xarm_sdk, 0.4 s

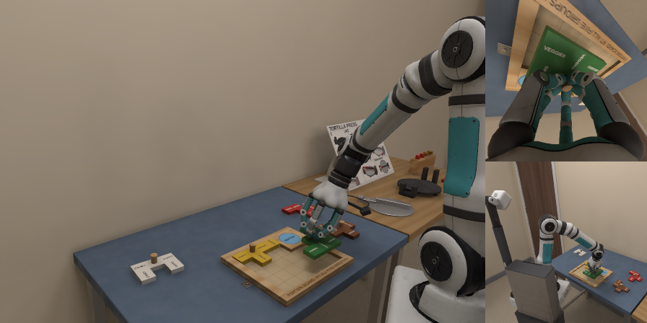R 381 -211 94, 30 27 -92, 64 66 40, 13, tips 0 -14 146, 13 -5 146, 9 12 146, -8 12 146, -12 -4 146. Base. Camera 177 674 561, 42 -86 -29, -90 -44 3
arm.set_servo_cartesian([380.7, -211.4, 94.4, 156.5, 1.5, 135.5])
arm.set_gripper_position(70)
arm.move_thumb(0.0, -14.1, 145.7)
arm.move_index(12.9, -4.5, 146.3)
arm.move_middle(8.7, 12.3, 146.3)
arm.move_ring(-8.5, 11.5, 146.2)
arm.move_little(-12.1, -4.4, 145.6)
base.move(0.0, 0.0, 0.0)

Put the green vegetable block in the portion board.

arm.set_servo_cartesian([375.7, -214.6, 68.7, 157.4, 1.3, 136.5])
arm.set_gripper_position(0)
arm.move_thumb(0.0, 1.2, 136.6)
arm.move_index(-10.2, 5.1, 129.3)
arm.move_middle(-5.9, -6.1, 132.2)
arm.move_ring(4.7, -6.5, 132.2)
arm.move_little(8.6, 3.2, 129.9)
base.move(-0.1, -0.2, 0.0)
